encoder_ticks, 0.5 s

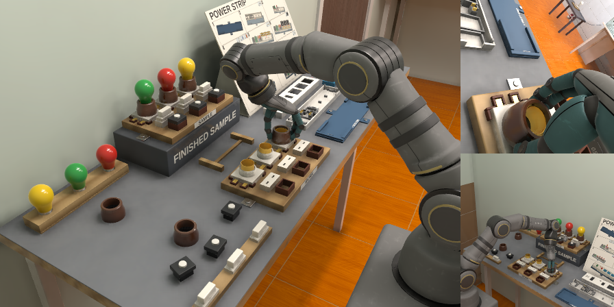R joints 10 41 -7 70 -23 95 134, 461 -189 47, 0 0 -100, -84 -54 0, 40, tips 8 12 104, 21 65 106, 5 65 106. Torso joints 411. Base. Camera 92 645 578, 44 -71 -54, -85 -52 0
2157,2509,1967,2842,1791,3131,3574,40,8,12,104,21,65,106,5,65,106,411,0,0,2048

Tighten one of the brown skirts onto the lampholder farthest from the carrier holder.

2158,2511,1966,2829,1793,3143,3574,54,10,4,104,20,73,106,5,73,106,411,0,0,2048
